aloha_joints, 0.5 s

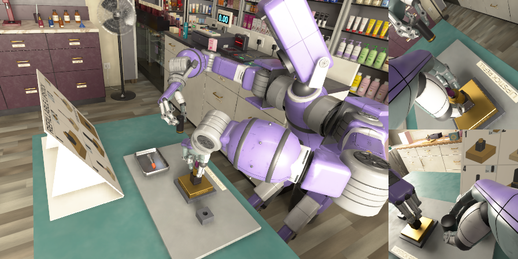R joints 126 80 -82 122 110 -44 42, 472 -162 154, -13 69 -71, 98 18 0, 18, tips 15 30 124, 23 63 125, 6 63 125, -10 43 56. L joints 133 34 -93 93 123 -65 -44, 497 15 89, 0 2 -100, 14 99 2, 24, tips 16 -27 124, 24 -66 125, 6 -66 125, -10 -40 65. Torso joints 322. Base. Camera 802 490 566, -44 -73 -52, -88 47 8
[2.325, 0.599, -1.626, 1.631, 2.141, -1.128, -0.775, 0.25, 0.016, -0.027, 0.124, 0.024, -0.066, 0.125, 0.006, -0.066, 0.125, -0.010, -0.040, 0.065, 2.197, 1.403, -1.432, 2.126, 1.913, -0.774, 0.739, 0.19, 0.015, 0.030, 0.124, 0.023, 0.063, 0.125, 0.006, 0.063, 0.125, -0.010, 0.043, 0.056, 0.322, 0.000, 0.000, 0.000]

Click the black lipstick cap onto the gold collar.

[2.566, 0.680, -1.895, 1.943, 1.732, -0.769, 0.201, 0.26, 0.016, -0.027, 0.124, 0.024, -0.066, 0.125, 0.006, -0.066, 0.125, -0.010, -0.041, 0.066, 2.195, 1.400, -1.434, 2.125, 1.910, -0.772, 0.740, 0.03, 0.017, 0.055, 0.115, 0.021, 0.048, 0.120, 0.006, 0.053, 0.121, -0.010, 0.042, 0.056, 0.324, 0.000, 0.000, 0.000]
